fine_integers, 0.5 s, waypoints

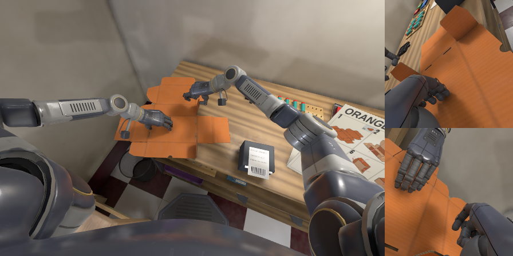R 576 41 70, 10 18 -98, 6 98 19, 25, tips 16 21 105, 16 78 107, 6 44 74, -10 40 66, -21 39 60. L 440 199 15, 12 0 -99, -19 98 -2, 78, tips 3 -3 123, 20 -96 125, 4 -96 125, -12 -97 122, -27 -94 107. Base. Head 6 59. Camera 96 5 632, 51 5 -86, 10 -99 0
57595,4101,7045,1101,30288,2813,2491,1572,2092,10487,1612,7787,10703,640,4377,7425,-1002,4041,6599,-2102,3884,5956,44027,19938,1539,-2951,30035,-144,7806,339,-273,12325,1991,-9605,12458,440,-9553,12500,-1244,-9651,12160,-2746,-9374,10747,0,0,0,1003,10321

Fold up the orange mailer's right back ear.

57674,9875,4625,978,29709,6369,3062,1730,1503,10624,1608,7799,10707,641,4373,7354,-1044,4010,6644,-2140,3885,5939,43641,20314,-45,-3078,30198,68,8112,1455,23,12412,2078,-9429,12558,445,-9574,12513,-1248,-9635,12161,-2819,-9659,10591,2,-13,-6,1007,10320
